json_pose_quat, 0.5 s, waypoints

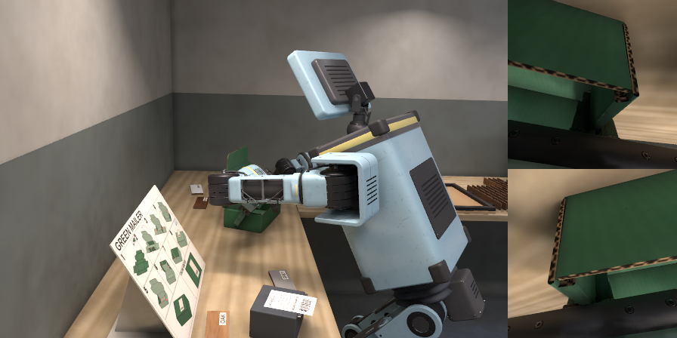R 602 -159 23, 51 13 -85, -27 96 -2, 9. L 542 69 34, 52 15 -84, -28 96 0, 9. Base. Camera -367 1242 631, 56 -79 -25, -81 -59 3
{"right": {"position": [0.602, -0.159, 0.023], "rotation": [0.270, -0.135, 0.953, 0.030], "gripper": 0.009}, "left": {"position": [0.542, 0.069, 0.034], "rotation": [0.277, -0.136, 0.951, 0.038], "gripper": 0.009}, "base": [0.000, 0.000, 0.000]}

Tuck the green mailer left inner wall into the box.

{"right": {"position": [0.602, -0.160, 0.017], "rotation": [0.274, -0.141, 0.951, 0.023], "gripper": 0.000}, "left": {"position": [0.542, 0.068, 0.013], "rotation": [0.274, -0.140, 0.951, 0.040], "gripper": 0.008}}
